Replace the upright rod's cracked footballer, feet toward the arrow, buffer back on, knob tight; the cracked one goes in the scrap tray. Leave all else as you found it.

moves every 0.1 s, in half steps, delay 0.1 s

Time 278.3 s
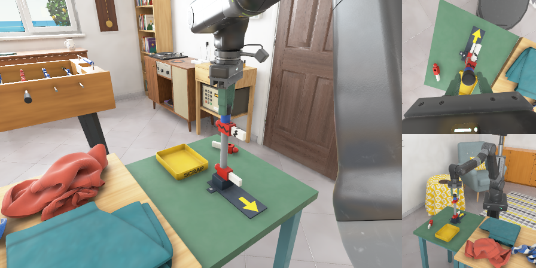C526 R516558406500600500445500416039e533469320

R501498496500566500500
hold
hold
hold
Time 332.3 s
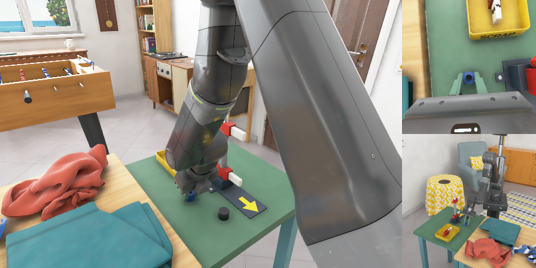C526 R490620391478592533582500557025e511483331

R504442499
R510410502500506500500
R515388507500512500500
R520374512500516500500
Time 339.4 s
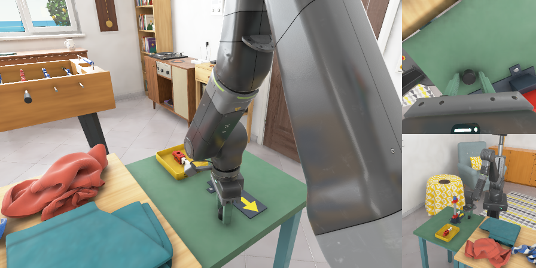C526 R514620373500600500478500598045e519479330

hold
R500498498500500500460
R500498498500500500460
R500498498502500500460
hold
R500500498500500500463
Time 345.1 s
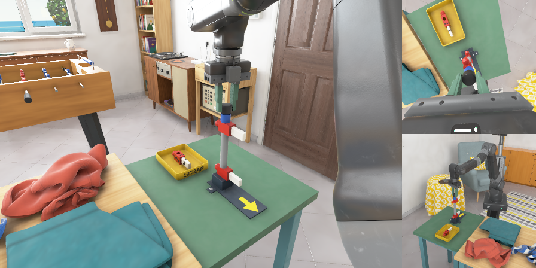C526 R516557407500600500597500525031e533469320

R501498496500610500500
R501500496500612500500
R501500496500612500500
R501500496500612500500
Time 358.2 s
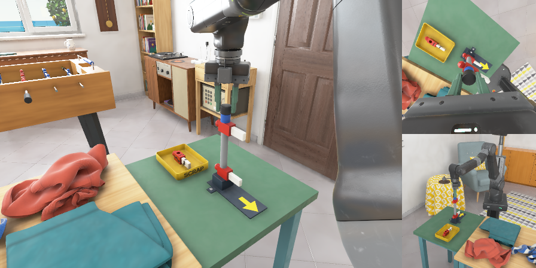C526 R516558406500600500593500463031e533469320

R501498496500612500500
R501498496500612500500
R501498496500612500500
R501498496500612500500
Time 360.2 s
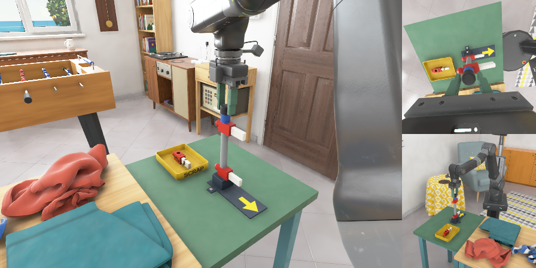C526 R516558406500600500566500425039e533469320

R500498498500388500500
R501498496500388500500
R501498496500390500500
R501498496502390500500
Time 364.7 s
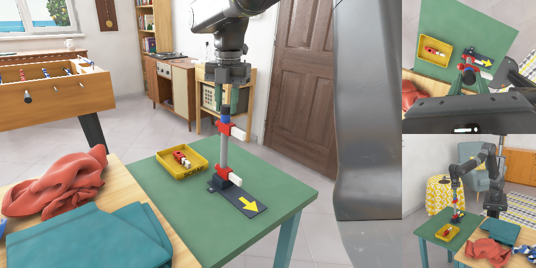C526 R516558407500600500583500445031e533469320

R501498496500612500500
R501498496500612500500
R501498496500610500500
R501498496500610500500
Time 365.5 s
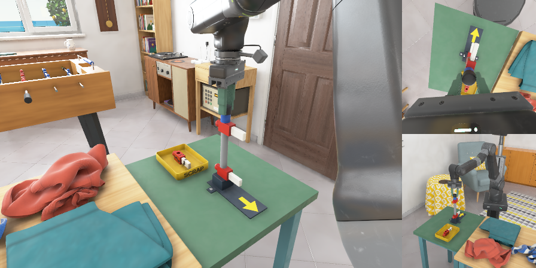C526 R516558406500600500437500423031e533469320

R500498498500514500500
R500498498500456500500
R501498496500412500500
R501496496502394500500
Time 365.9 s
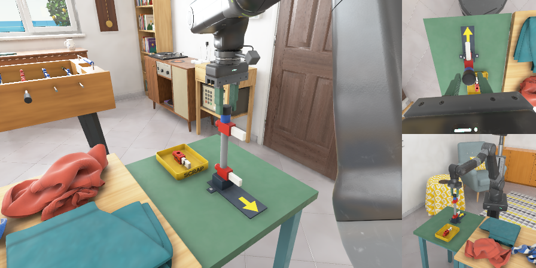C526 R516559407500600500426500432039e533469321

R501496496502390500500
R500498498500388500500
R500500498500390500500
R500498498500390500500
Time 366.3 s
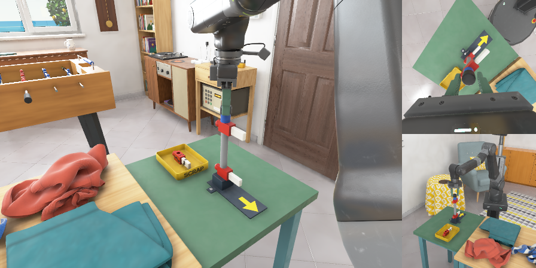C526 R516558406500600500499500400039e533469320

R501498496500390500500
R501498496500390500500
R500498498500390500500
R500498498500390500500
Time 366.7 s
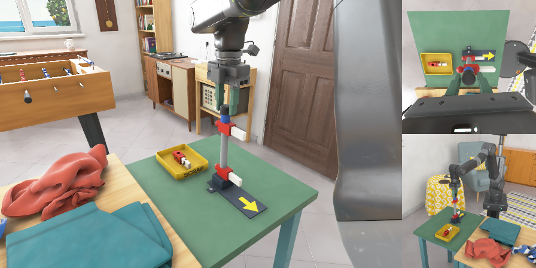C526 R516558406500600500579500439039e533469320

R501498496500390500500
R501498496500390500500
R500498498500390500500
R500498498500390500500
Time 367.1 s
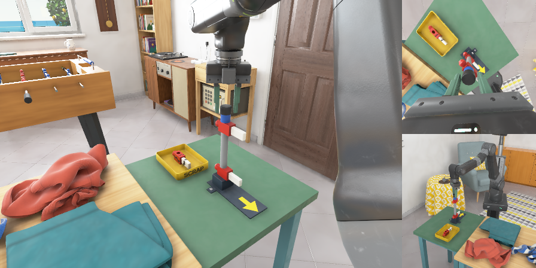C526 R516558406500600500600500507039e533469320

R501498496502390500500
R501498496502388500500
R499498496500388498500
R498498498500390498500
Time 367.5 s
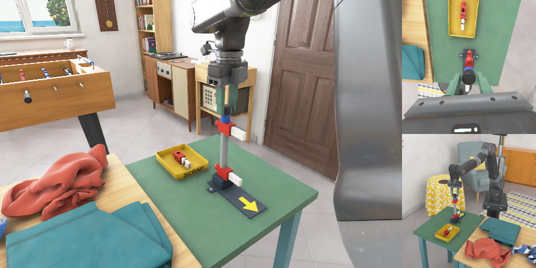C526 R516558406499600500562500578039e533469320

R500498498500390500500
R502498498500390500500
R501498496500390500500
R499498496500390500500
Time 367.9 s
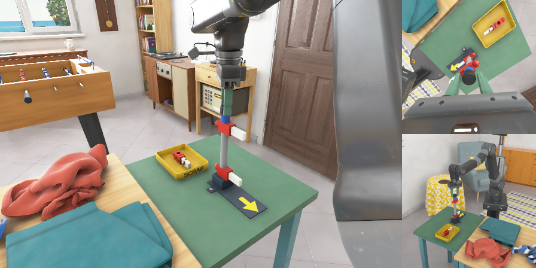C526 R516558407500600500484500599039e533469321

R501498496502390500461
R500498498502390500500
R500498498500398500500
R500498498500436500500
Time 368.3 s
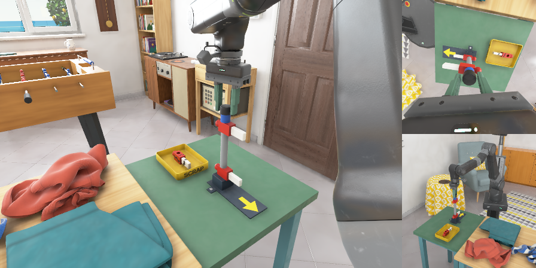C526 R516558406500600500417500555039e533469320

R501498496500476500500
hold
hold
hold
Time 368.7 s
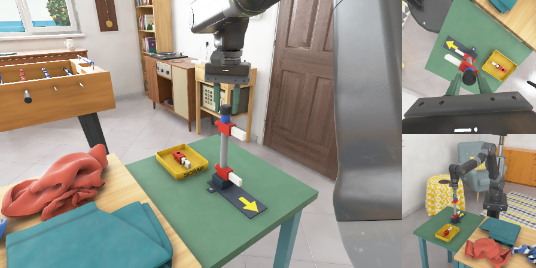C526 R516558406500600500404500529031e533469320

hold
R500498498500542500500
R500498498500586500500
R500498498500600500500
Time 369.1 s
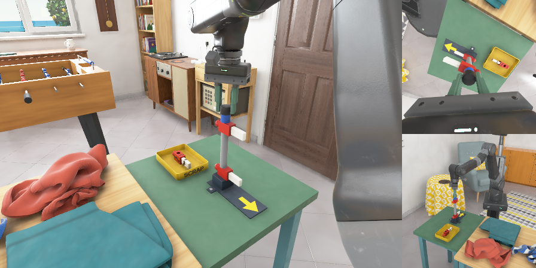C526 R516558406500600500413500549031e533469320

R502498498500600500500
R502498498500602500500
R503498496500602500500
R503498496500600500500
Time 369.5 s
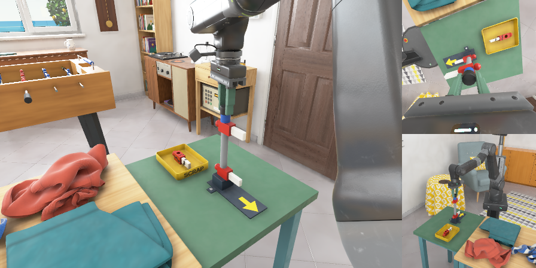C526 R516558406500600500470500595031e533469320

R503498496500600500500
R503498496500602500500
R503498496500602500500
R503498496500602500500
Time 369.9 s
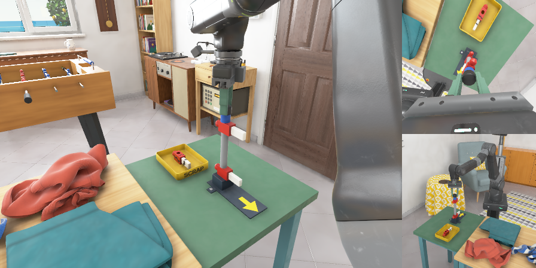C526 R516559407500600500544500590031e533469320

R503498496500600500500
R501498496500600500500
R501498496500602500500
R501498496500602500500
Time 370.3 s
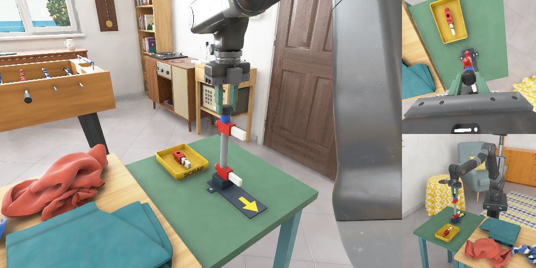C526 R516559407500600500594500535031e533469320

R501498496500598500500
R501498496500588500500
R501498496500578500500
R501498496500572500500
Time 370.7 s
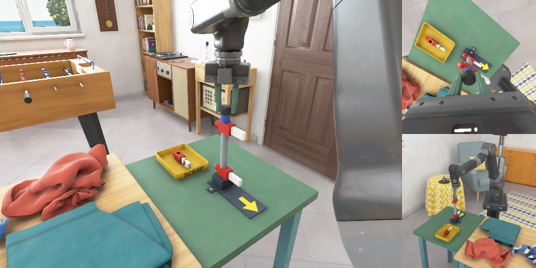C526 R516559407500600500595500468030e533469320

R501498496500570500500
R501498496500572500500
R501498496500570500500
R501498496500554500500
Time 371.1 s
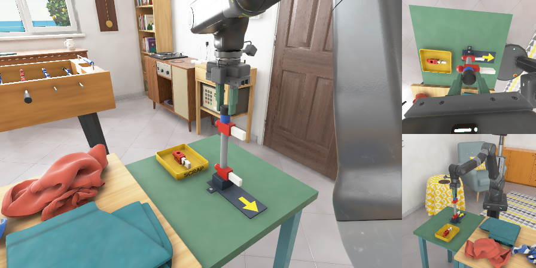C526 R516559406500600500567500425031e533469320

R502498498500536500500
R502498498500530500500
R500498498500500500500
hold
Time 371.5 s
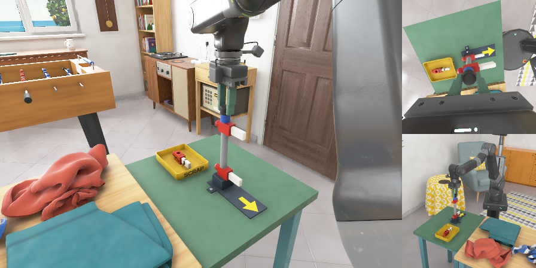C526 R516559407500600500547500412031e533469321

hold
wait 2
R501498496500498500520
hold
hold
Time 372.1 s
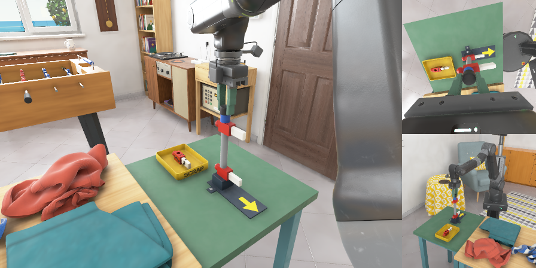C526 R516559406500600500551500414039e533469321

hold
R500498498500500500503
R501482496
R501460492500498500505
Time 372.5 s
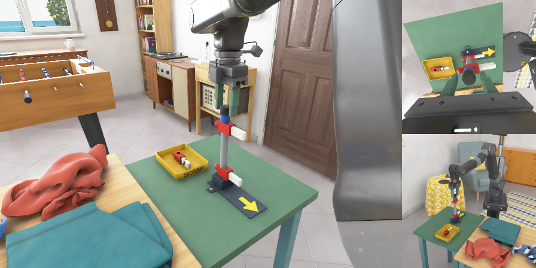C526 R516558406500600499552499414053e533469321

R508442475505482495500
R516434454510458488506
R524434433517436483500
R526442421524422480504
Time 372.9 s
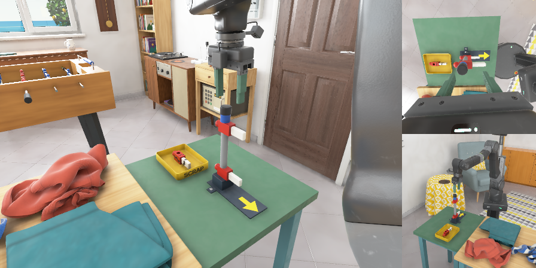C526 R518546400505600505569500427064e535465312

R526450419527420482500
R523456425526424488500
R516464442522438492500
R511474459517458495500
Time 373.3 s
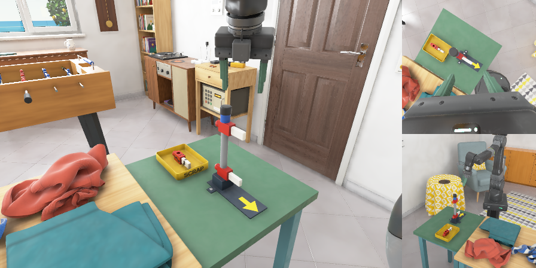C526 R524536384506595529597501477068e545457285

R504486478509476497500
R502494490
hold
hold
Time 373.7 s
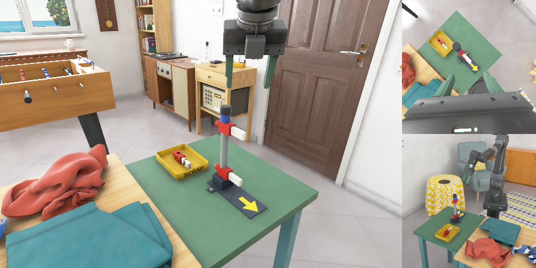C526 R525533380503594535600500492068e551456274

hold
hold
hold
hold
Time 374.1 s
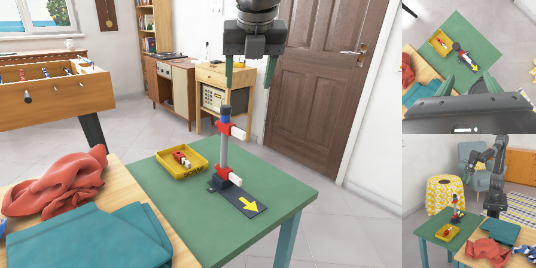C526 R525533380503594535600500492068e551456274

hold
hold
hold
hold
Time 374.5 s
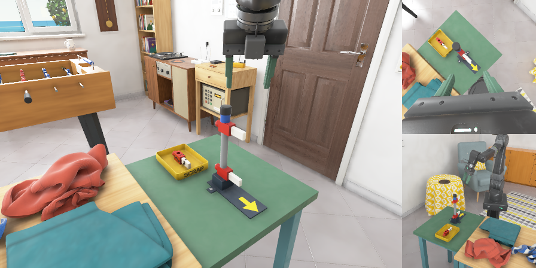C526 R525533380503594535600500492068e551456274

done
